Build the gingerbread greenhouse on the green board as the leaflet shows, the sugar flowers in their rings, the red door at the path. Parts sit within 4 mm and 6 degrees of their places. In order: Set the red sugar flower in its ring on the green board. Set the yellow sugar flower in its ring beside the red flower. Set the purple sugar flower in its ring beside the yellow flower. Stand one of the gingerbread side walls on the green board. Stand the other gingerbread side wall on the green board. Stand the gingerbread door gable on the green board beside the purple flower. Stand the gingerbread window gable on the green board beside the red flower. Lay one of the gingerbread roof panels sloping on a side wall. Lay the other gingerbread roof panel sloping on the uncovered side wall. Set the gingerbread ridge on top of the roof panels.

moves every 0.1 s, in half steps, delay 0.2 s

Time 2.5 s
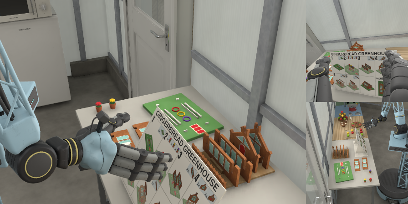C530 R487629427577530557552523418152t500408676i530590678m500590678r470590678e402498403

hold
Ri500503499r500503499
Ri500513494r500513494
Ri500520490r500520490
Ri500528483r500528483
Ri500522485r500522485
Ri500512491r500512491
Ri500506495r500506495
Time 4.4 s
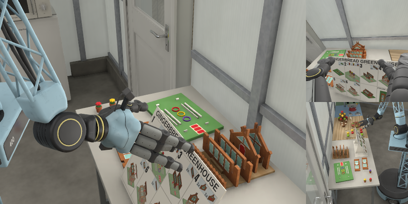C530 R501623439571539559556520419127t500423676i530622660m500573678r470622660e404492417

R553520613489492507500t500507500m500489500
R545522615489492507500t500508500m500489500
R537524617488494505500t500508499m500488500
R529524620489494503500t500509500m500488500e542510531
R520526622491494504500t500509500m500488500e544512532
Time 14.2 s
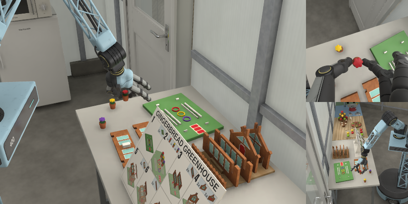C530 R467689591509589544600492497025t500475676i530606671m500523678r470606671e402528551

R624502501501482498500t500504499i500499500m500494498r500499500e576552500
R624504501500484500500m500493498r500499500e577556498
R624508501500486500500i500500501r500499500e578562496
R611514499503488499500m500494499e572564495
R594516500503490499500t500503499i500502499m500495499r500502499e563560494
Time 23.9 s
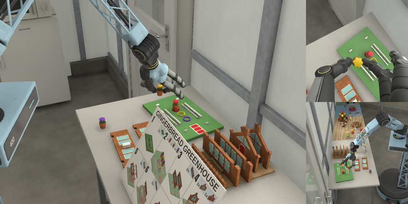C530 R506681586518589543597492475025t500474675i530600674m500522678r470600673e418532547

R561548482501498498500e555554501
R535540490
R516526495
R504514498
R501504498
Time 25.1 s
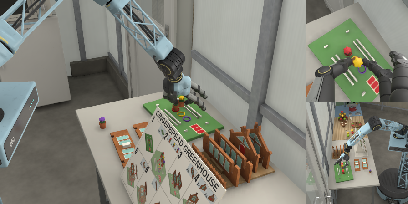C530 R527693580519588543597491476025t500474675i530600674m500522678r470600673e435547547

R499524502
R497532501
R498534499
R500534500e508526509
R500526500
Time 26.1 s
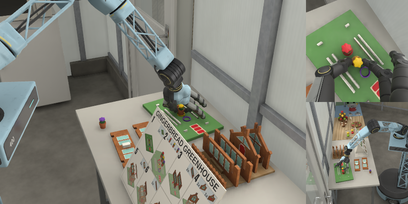C530 R526703580518589543597492476025t500474675i530600674m500522678r470600673e438555549

hold
R500502500t500503499m500495498
Rt500501500m500498500
Rt500499500m500501500
hold
Rt500499500m500501500
Rt500499500m500501500
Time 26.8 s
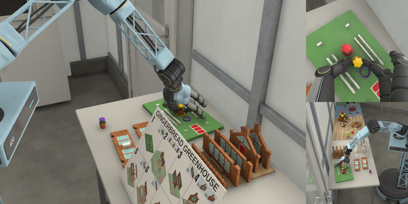C530 R526704581518589543597492476026t500474675i530600674m500523678r470600673e438555549

R498492499t500497500m500503500
R498482499t500492500i500508495m500508500r500508496
R500466500t500489500i500516490m500510500r500516491
R498450499i500518488m500509500r500518489
R489436496500502500500i500515489m500506500r500515489e469452494
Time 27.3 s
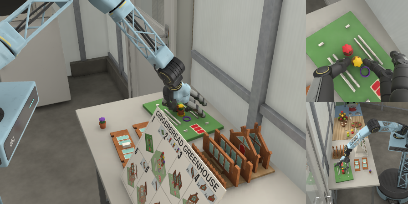C530 R526701581518589543597492476037t500469676i530604672m500529678r470604671e438553549

R472430493500506500500i500510492r500510492e455442495
R446438490500514500500e441434494
R423450486499520502500i500504497r500504497e428428494
R400470482497526501500e420432496
R386488479497530501500e414442502
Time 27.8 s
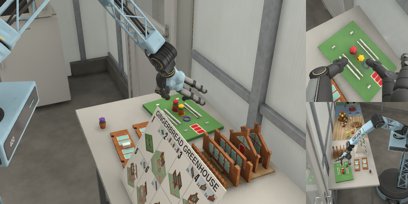C530 R518685579521588542595492469052t500461676i530623658m500536678r470623658e428540547

R378502479499534502500e409456510
R378510479499534502500
R381516478497532501500
R388518478497530501500
R392520480497530501500
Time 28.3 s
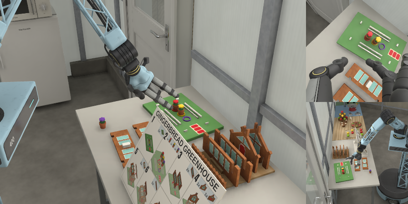C530 R488683573532589533582492443052t500461676i530625657m500536678r470625657e405526548

R392522480497530501500
R391526482497530501500
R389530481500530500500
R398534481500528500500
R409536483497524501500
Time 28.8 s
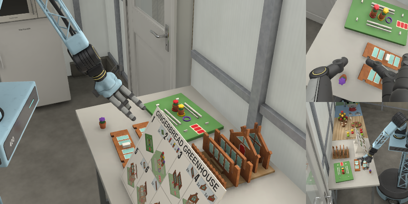C530 R459689567539589522563492422052t500461676i530625657m500536678r470625657e376527556

R430532486497518501500
R457522491500510500500
R478514494
R492508498
hold
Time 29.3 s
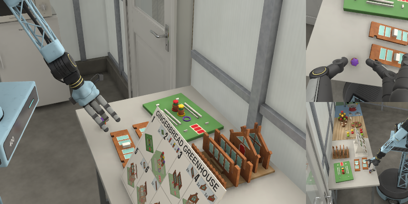C530 R440697563543589515549491413052t500461676i530625657m500536678r470625657e353535561

R498500499
hold
hold
hold
hold
R502508501t500503500m500496500e494512506
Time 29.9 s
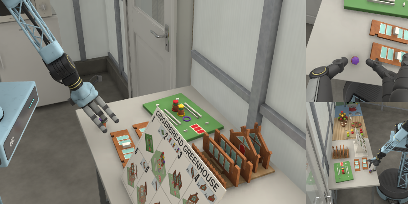C530 R439697563542589515549491413052t500461676i530625657m500536678r470625657e352536562

R501516503500502500500t500507500m500493500e490524513
R500526504t500510500m500490500e492530518
R500530504t500511500m500489500e495534520
R500532500t500511500m500489500e497536521
R499528502t500502500i500499501m500496499r500499500e496532519
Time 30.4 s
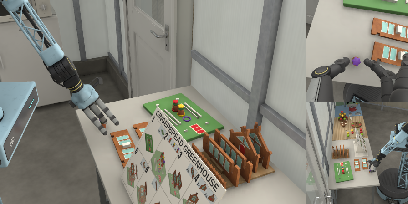C530 R439702564542589514548491413038t500468676i530625657m500529678r470625657e351540564

R500522500t500505499i500494505m500492498r500496504e497526514
R500516500499500502500i500493506r500493506e500518509
Ri500493506m500492498r500492506e500508504
Ri500492506m500494498r500492506
Rt500504499i500492506m500493498r500492506
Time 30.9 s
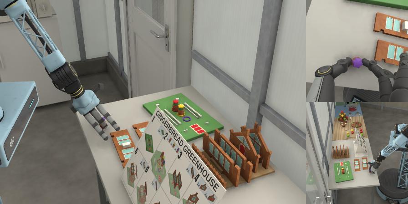C530 R439707564542590514548491413025t500474676i530619662m500522678r470620661e350548568

Ri500493505r500492505
Ri500493504m500494498r500492505
Ri500495503r500493504
Ri500495503r500493504
R501492498i500495503r500494503
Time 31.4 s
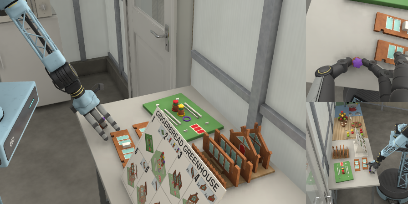C530 R439707564542590514548491413025t500474676i530608670m500522677r470607670e350548568

R504482500500502500500
R522466501500508500500m500495499
R544450504500514500500t500502499i500501499m500497499r500503499e540446474
R569444507500524500500i500504497r500506497e563438469
R586444510500534500500i500505497r500507496e590436464
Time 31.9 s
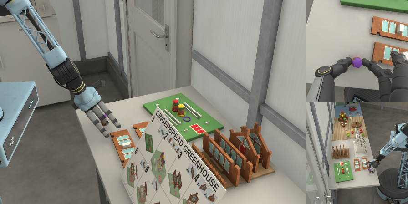C530 R442702564542590512545491411025t500474676i530603673m500522678r470600673e352543566

R587454508500536500500i500505497r500505497e601442463
R577466507500532500500
R568474506498528499500i500503498r500503498
R566476505500528500500
R568476506500528500500
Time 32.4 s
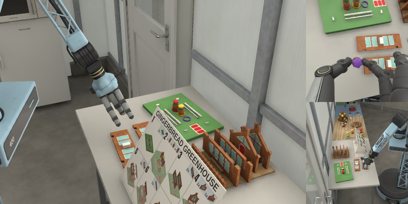C530 R461691566544590501520491402026t500473675i530608669m500522678r470608669e376528557

R569478505500528500500e582490469
R570480506500530500500
R580480509502534501500
R598478510503540499500
R615482508500544500500e588532488
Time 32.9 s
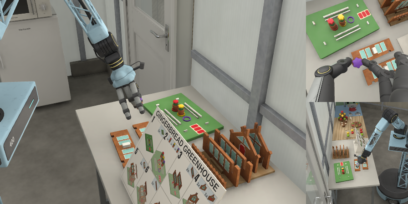C530 R482685568543590487490491401026t500473675i530610668m500522678r470610668e400523547

R622486512500548500500t500504499i500499501m500496499r500499501
R624498513500550500500i500498502m500495499r500497502
R625512511501550498500t500505499i500495503m500494499r500495503e588584511
R612530509501546498500m500493498r500494503e588594511
R589544509501538498500r500494503e595592494
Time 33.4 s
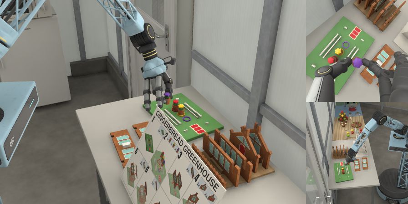C530 R513682571533590470448490415026t500474675i530609669m500523678r470609669e425533544

R564546504501528498500i500496502r500495503e584576481
R537536500501516498500i500496502e553550484
R513522501t500504499m500495499e527524490
R503510502501500498500t500502499i500501499m500497499r500502499e514508492
R503504499i500505497r500505497e508502493
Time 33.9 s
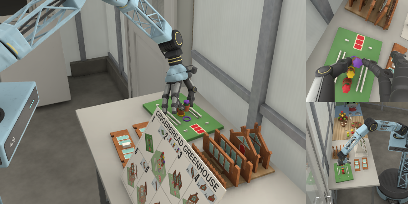C530 R531692572523589462427490433025t500474675i530602673m500522678r470601673e446554542

R501502498501500498500i500506497m500496499r500507496e505498496
Ri500506497r500506496e501498498
hold
R500498500
hold
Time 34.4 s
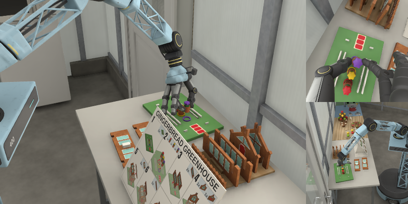C530 R532693572524589462427491433026t500474675i530608669m500523678r470608669e449555541

Ri500501499r500502499
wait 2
R500506500
R502514501e515512495
R502524501e523518488
R503530499e527522485
R501534498e530524483
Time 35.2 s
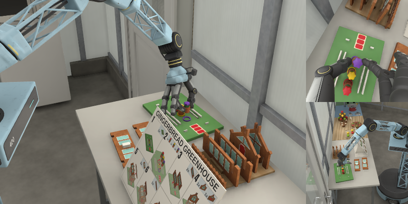C530 R532694572524589462427491433026t500474675i530610668m500523678r470611668e450556540

R500532500e527522485
R499526497e522520490
R500518500e515514490
hold
hold
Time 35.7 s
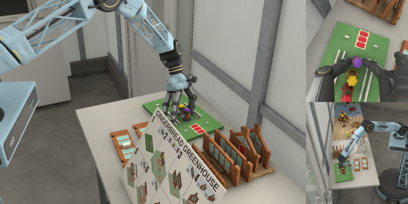C530 R532702572524589462427491433026t500474675i530610668m500523678r470611668e456562537

R497500501
hold
hold
hold
R500502500t500501500m500498500
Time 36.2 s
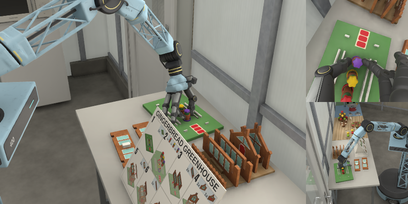C530 R532703572524589462427491433026t500474675i530610668m500523678r470611668e457563536

Rt500501500m500499500
Rt500499500m500501500
Rt500499500
Rt500498500m500501500
Rt500498500m500502500
R501492498t500495500i500501499m500505500r500501499
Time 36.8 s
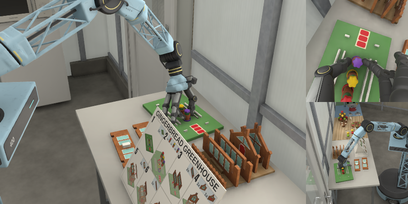C530 R532704572524589462427491433028t500473676i530610668m500524678r470611668e457563536

R501482498t500493500i500508495m500508500r500507495
R501464498i500511492r500510493
R502448497t500497500i500511492r500510493
R507436483499504502500i500507494r500507494
R514434467499506502500r500504496
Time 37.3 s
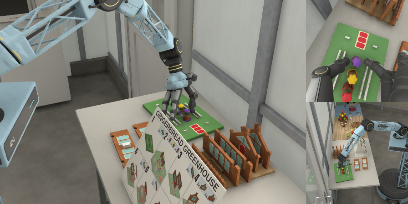C530 R532699572524589462427492432042t500466676i530618662m500531678r470618662e457561535

R530440443500510500500i500501499r500503497e503456467
R540448422499516497500i500504496
R548462403499520497500
R554472393498522499500
R558480390497522498500
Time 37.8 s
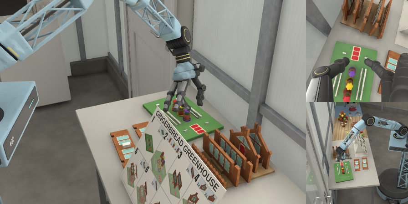C530 R539683558522589460421492440044t500466676i530621660m500532678r470624657e457549527

R558484390498522496500e525498457
R556490389498522496500e526502458
R555494391498520499500
R550502400498518499500e541516440
R543508416499516497500e535518446
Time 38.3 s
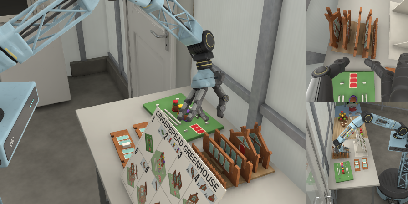C530 R554679529515588455410493457044t500466676i530622660m500532678r470624657e465547514

R527510444499510497500
R515508469498504499500
R508506486
R504502493
hold
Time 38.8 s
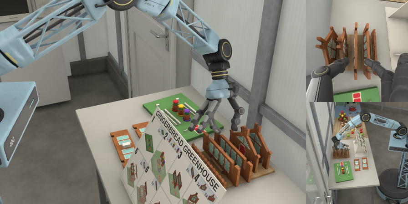C530 R563681512511588453406493466044t500466676i530622660m500532678r470624657e472551503

hold
hold
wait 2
R496510502t500503500i500503497m500496499
R496520507t500505500m500494499
R494532510m500495500
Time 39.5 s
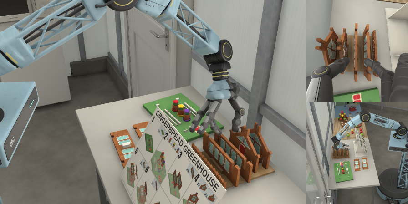C530 R563681512511587453406494466043t500466676i530622660m500532678r470624657e472551502

R494538510t500504500m500496500
R496540507t500504500m500496500
R499534502501500498500t500504500m500495500
R498526499t500504500
R498516499t500504500m500496500
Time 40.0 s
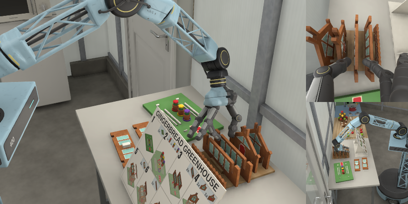C530 R562690514511587453406493466030t500472676i530621661m500525678r470624657e474556505

R500508500t500504500m500495500
Rt500504500
Rt500504500m500496500
Rt500504500m500495500
Rt500504500
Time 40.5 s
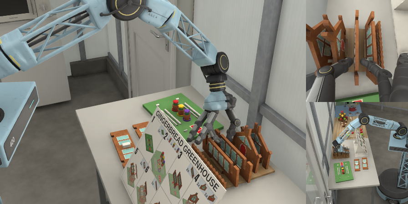C530 R562693514511587453406494466018t500477675i530621661m500519678r470624657e475559505

Rt500504500m500496500
Rt500504500m500495500
Rt500504500
Rt500499500m500499500
Rt500506497i500502498m500490495r500497503
R500498500t500513494i500499501m500479489r500494505
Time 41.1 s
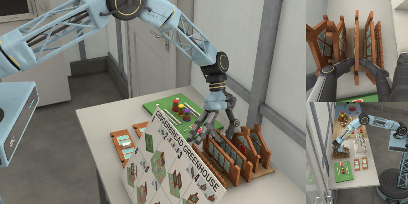C530 R561693514511587453406494466007t500482676i530621661m500513678r470624657e475558505

R500492500t500518492i500495504m500473486r500493506
R500482500i500493505r500492506
R500464500i500492506r500492506
R496446502i500492505r500492506
R490428510i500492505r500492505e476452502
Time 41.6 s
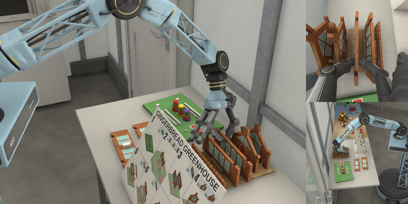C530 R562691514511587453406494466004t500484675i530615665m500511677r470617663e474557505

R482416524498498499500i500493504r500492505
R470416545i500493504r500492505
R458424559499498502500i500493504r500492505
R446438575499496502500i500494503r500492504
R437452586
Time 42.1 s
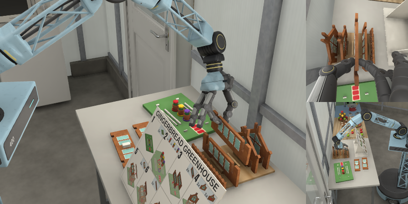C530 R558673519513587453406495465004t500484675i530604672m500511677r470605671e468544505

R433468593500496500500i500497501r500495502e458478545
R432480595500496500500i500497501r500496502
R431490597
R431498597497498501500i500498501
R431508597499496502500
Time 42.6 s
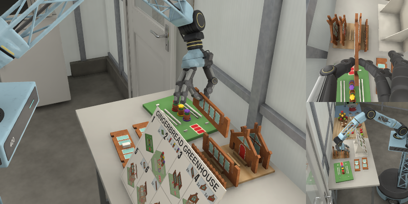C530 R541661542514588454408495462004t500484675i530597675m500511677r470596676e456536514

R430514596500496500500
R432522592500496500500e471518555
R434532591500496500500e474528559
R439548587500496500500e481540558
R444560579500496500500e486548554
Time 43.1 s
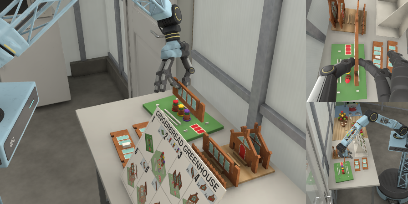C530 R522664568515587454409494459004t500484675i530595676m500511677r470594677e449538527

R454566561e491550548
R466564543500498500500e494546538
R482550524
R491530511
R496514502
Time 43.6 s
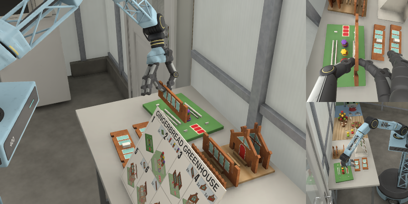C530 R509680587517587454410494456004t500484675i530595676m500511677r470594677e446551541

R499506502
hold
R500498500500498500500
hold
hold
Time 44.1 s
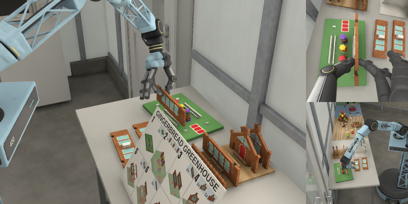C530 R508684589517587454410494456004t500484675i530595676m500511677r470594677e446554543

hold
R501504498495500497500
R502508497491500495500
R501514498489500496500
R501518498490500497500
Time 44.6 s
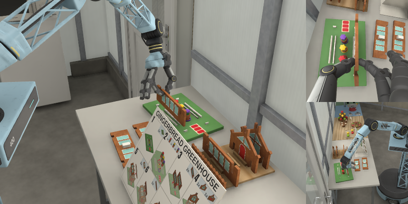C530 R508684589517587454411494455004t500484675i530595676m500511677r470594677e445555543

R499524497
R500522500
R500518500498500499500
R500512500
hold
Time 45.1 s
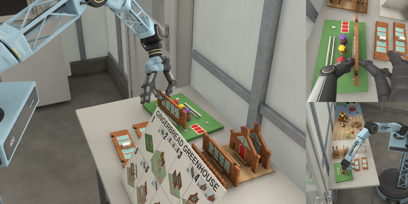C530 R508690588519583448410493456004t500484675i530595676m500511677r470594677e445561547

R499500497
hold
hold
hold
R501502498t500509497m500487495
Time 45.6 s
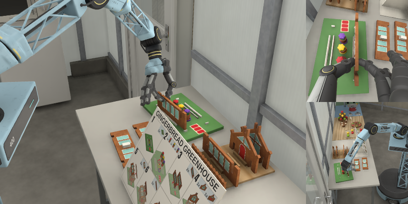C530 R508692588520583448410493456005t500484675i530595676m500512677r470594677e445562548

Rt500499500m500499500
Rm500501500
Rt500499500
R501496498t500499500
R501484498t500499500m500500499
R501462494t500495500i500502499m500505500r500502499
R505444487t500489500i500515492m500512500r500516492e491456483
R516436468502502501500t500488500i500519489m500514500r500520488e498446471
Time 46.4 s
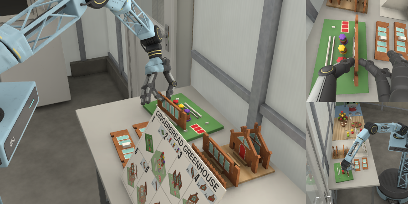C530 R508690588520583447410493456009t500481675i530595676m500514677r470594677e445562547

R529438445t500492501i500519488m500510501r500521487e506440457
R542450418502504501500i500516489r500514490e515440444
R550464400503504502500i500511491r500511491e523446439
R555478391503504502500i500507494e527456437
R559486388503504502500i500504497r500505496e528466438
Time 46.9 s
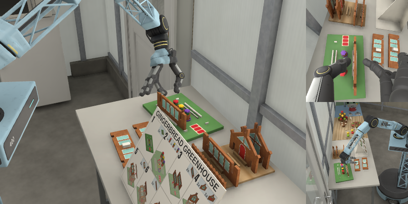C530 R515675574519584449410494457034t500470676i530619662m500527678r470620661e446547538

R557494387503504502500r500503497
R558500386502504501500i500501499r500505496
R558504386502504501500
R558506386503504502500
R558508386504506500500e532494444
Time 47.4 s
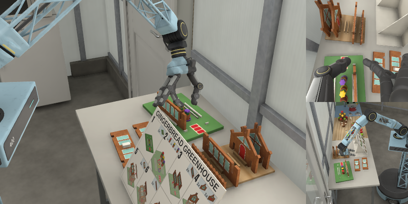C530 R531673543516585450408494460034t500470676i530624657m500528678r470623658e454538521

R558510386e530498448
R558516390502504501500e533506445
R558520390503504502500e536512445
R550524400
R540526417503502499500
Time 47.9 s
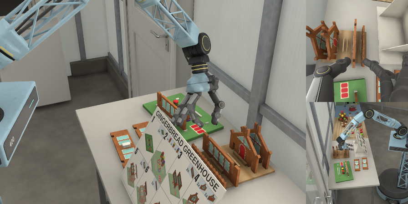C530 R545675516513587452407494464034t500470676i530624657m500528678r470625657e463537506

R526522446
R518514469
R507506488
R503502495
hold
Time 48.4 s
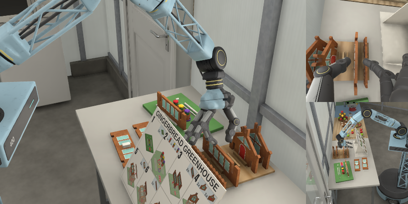C530 R555681497511588454406494465034t500470676i530624657m500528678r470625657e470541496

hold
hold
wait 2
R498510499t500504500m500496500
R497520501t500506500m500495500
R497530501500502500500m500494500
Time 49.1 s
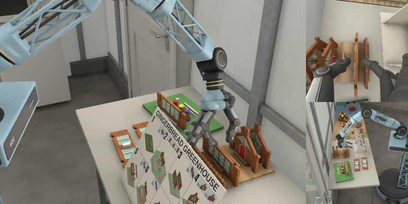C530 R556682497512588454406494465034t500470676i530624657m500527678r470625657e470541495

R497536501t500506500m500494500
R498536499t500506500m500495500
R498534499t500506500m500494500
R500526500t500506500m500494500
R500516500t500506500m500494500
